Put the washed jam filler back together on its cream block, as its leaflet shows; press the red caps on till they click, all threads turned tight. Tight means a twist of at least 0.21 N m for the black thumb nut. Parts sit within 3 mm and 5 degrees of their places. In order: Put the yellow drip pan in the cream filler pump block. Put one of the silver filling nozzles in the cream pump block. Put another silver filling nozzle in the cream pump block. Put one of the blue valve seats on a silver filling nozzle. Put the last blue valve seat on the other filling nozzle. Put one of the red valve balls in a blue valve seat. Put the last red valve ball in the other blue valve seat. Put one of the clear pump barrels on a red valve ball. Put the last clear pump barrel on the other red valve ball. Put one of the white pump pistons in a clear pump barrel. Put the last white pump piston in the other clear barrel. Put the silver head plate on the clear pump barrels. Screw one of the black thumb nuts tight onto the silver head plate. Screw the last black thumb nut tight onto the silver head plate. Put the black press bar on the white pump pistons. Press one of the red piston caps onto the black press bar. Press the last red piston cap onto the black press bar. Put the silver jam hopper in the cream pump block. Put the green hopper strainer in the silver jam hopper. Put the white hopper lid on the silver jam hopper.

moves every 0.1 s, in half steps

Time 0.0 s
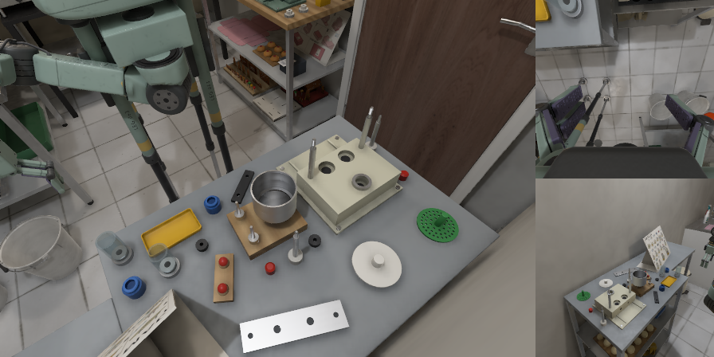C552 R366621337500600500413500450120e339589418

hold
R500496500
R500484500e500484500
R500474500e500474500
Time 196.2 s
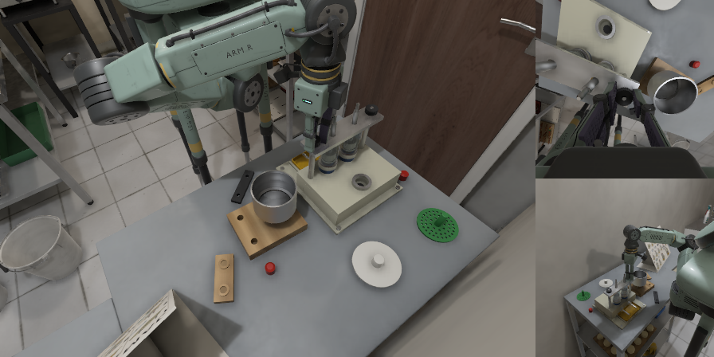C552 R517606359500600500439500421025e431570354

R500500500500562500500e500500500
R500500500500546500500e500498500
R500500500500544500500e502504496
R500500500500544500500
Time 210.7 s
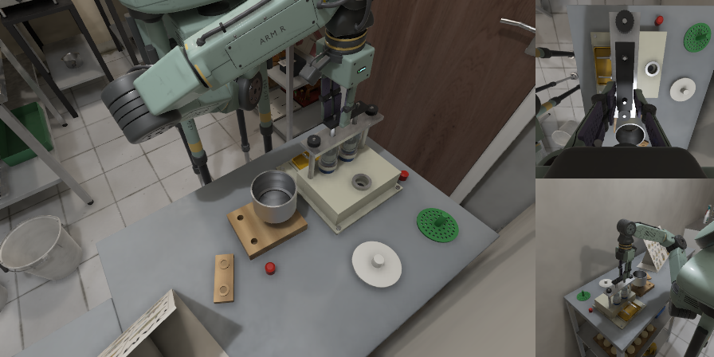C552 R529597367507600504555500417031e445573346

hold
hold
R497476495500508500500
R490452483500518500500
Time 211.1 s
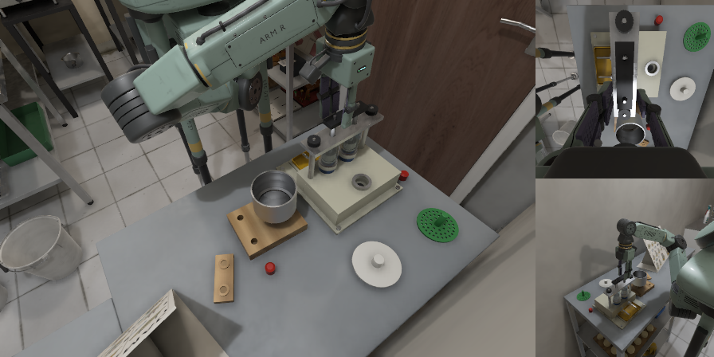C552 R529595366507600504554500416038e445572346

R472452447500534503500e476476525
R452470409501548504500e455486527
R440494388501556504500e446502524
R437512388501556504500e448510520
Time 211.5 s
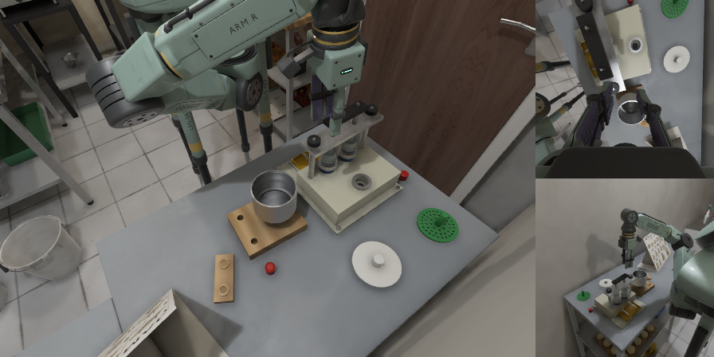C552 R521588350506600503525502403038e437569351

R434532387501560504500e448514520
R435546392500564503500e450516519
R435562399498570504500e452518519
R438574409498572504500e457518519
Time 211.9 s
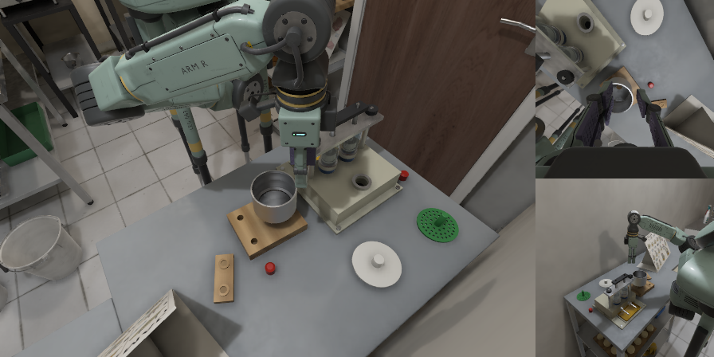C552 R509595330505600502486503401038e427572355

R441588417498574504500e460522516
R448598427498572504500e467522512
R454610439498566504500e471526508
R463616452498560504500e475530503
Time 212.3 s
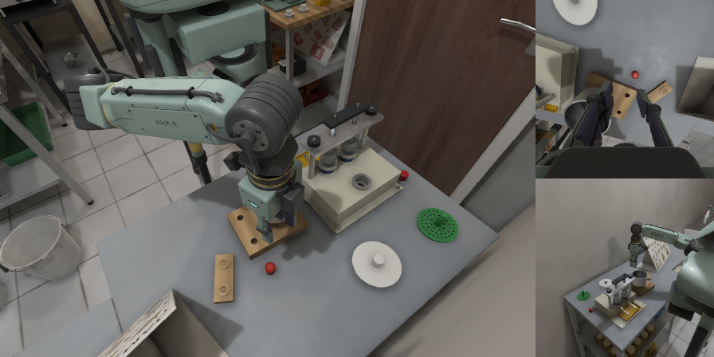C552 R496617312501600500434501425038e420577358

R475612469500548503500e480536497
R488592484500532503500e487530495
R497556495498516501500e492518499
R500520500e496506501
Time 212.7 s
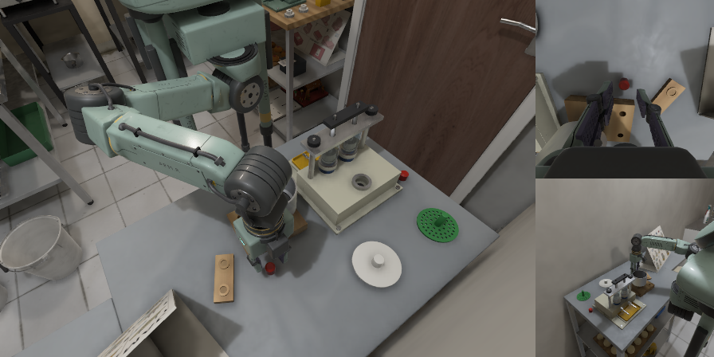C552 R492636308500600500417500444038e417583357

Re498500501
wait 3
R500500500
hold
hold
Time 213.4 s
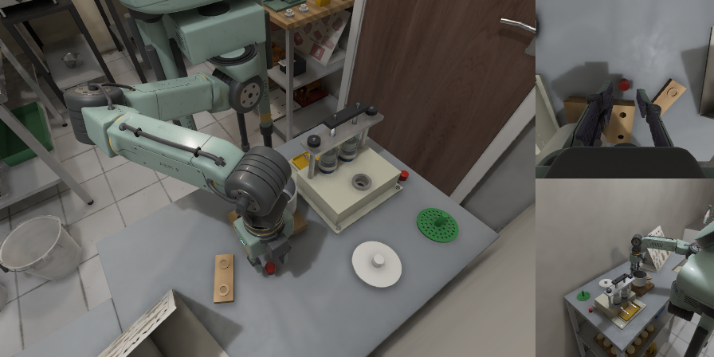C552 R492636308500600500417500444038e417583357

R500530500502500499500
R500558500
R500560500e494524495
R501540502
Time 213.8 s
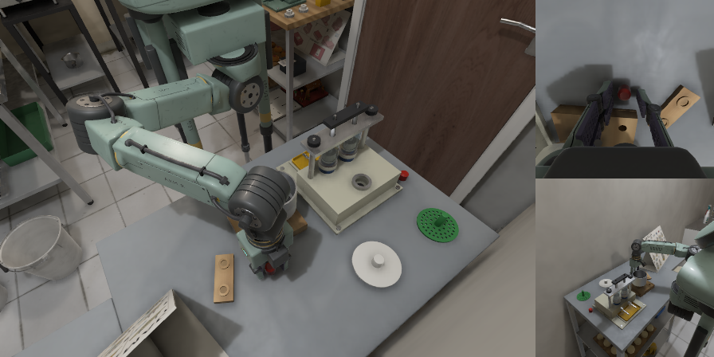C552 R492646308500600501417500444038e416588356

R501520502
hold
hold
R500500500500500500462
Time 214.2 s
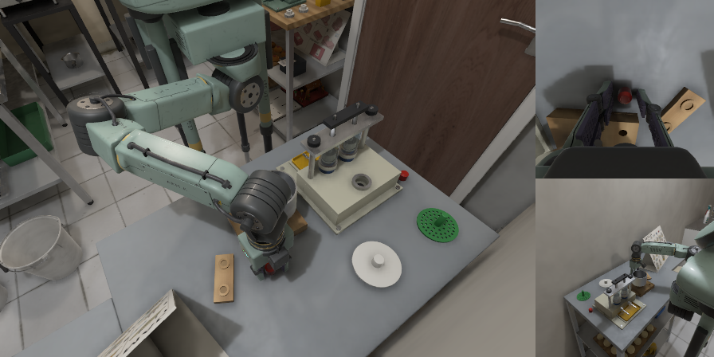C552 R492648308500600500417500444038e415589356

hold
hold
hold
hold
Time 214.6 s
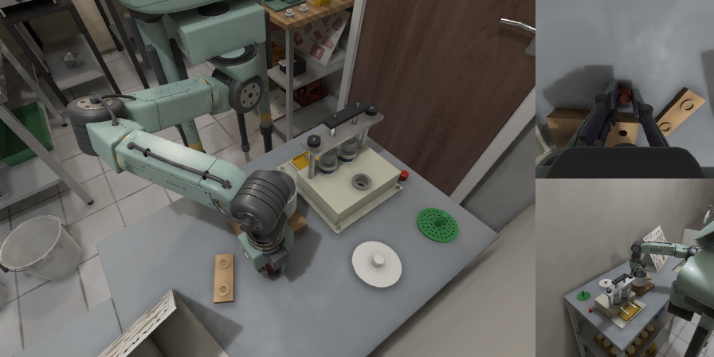C552 R492648308500600500417500444021e415589356

hold
hold
hold
R501470502
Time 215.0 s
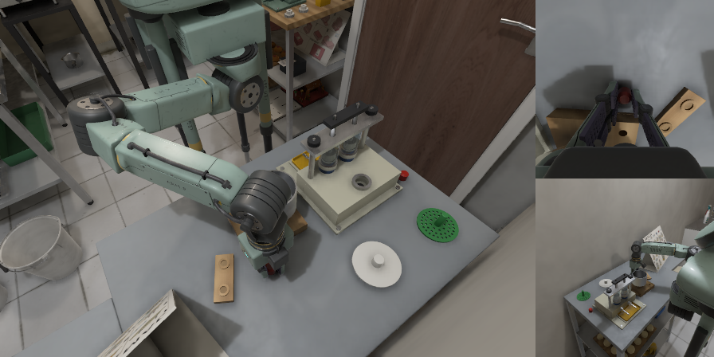C552 R492648308500600500417500444020e415589356

R509438506
R523406515498500501500e521450505
R539394526e530448501
R548392539498500501500e535468490
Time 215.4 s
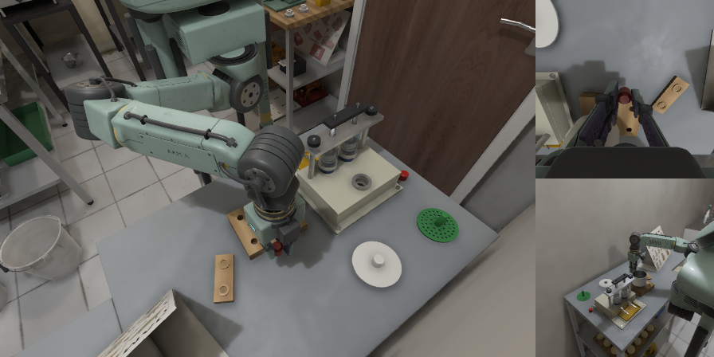C552 R498628312500600499417499444020e419580356

R554394548
R555402556500500503500
R558408564
R559416576e545470487
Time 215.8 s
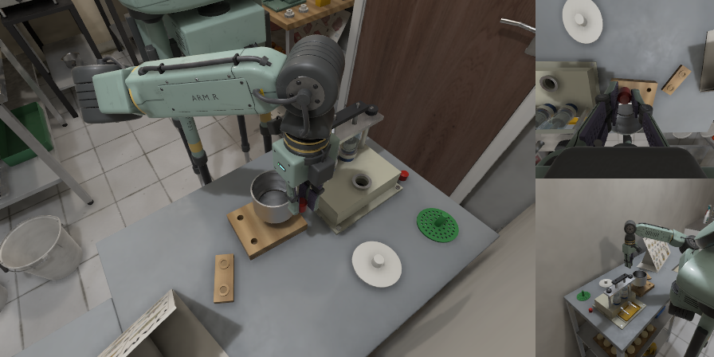C552 R510607324499600498417498445020e428572355

R556424585e542474490
R554434596e541474493
R549444603e543480491
R547454611502500499500e543480494
